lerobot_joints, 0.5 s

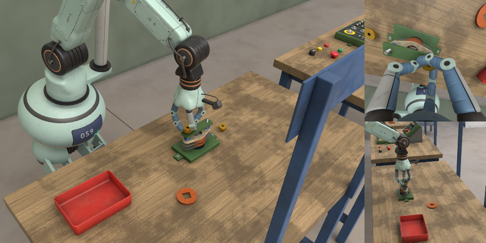R joints -6 15 96 0 58 118, 470 53 104, 0 1 -100, -37 -93 -1, 20, tips 0 -13 144, 11 -16 136, 0 21 142. Torso joints 190. Base. Camera 971 -648 791, -47 63 -61, 78 63 5
{"j1.pos": -6.0, "j2.pos": 15.2, "j3.pos": 96.2, "j4.pos": -0.4, "j5.pos": 57.9, "j6.pos": 118.0, "grip.pos": 14, "thumb_x.pos": 0.0, "thumb_y.pos": -13.0, "thumb_z.pos": 144.5, "index_x.pos": 11.0, "index_y.pos": -16.1, "index_z.pos": 136.2, "middle_x.pos": -0.3, "middle_y.pos": 21.2, "middle_z.pos": 141.8, "t1.pos": 190.0, "forward.pos": 0.0, "left.pos": 0.0, "turn_left.pos": 0.0}

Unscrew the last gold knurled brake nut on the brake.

{"j1.pos": -6.0, "j2.pos": 15.2, "j3.pos": 96.1, "j4.pos": -0.2, "j5.pos": 57.9, "j6.pos": 117.9, "grip.pos": 15, "thumb_x.pos": 0.0, "thumb_y.pos": 12.9, "thumb_z.pos": 126.7, "index_x.pos": -16.9, "index_y.pos": -10.2, "index_z.pos": 119.3, "middle_x.pos": 19.7, "middle_y.pos": -11.3, "middle_z.pos": 116.2, "t1.pos": 190.0, "forward.pos": -0.2, "left.pos": 0.2, "turn_left.pos": 0.0}
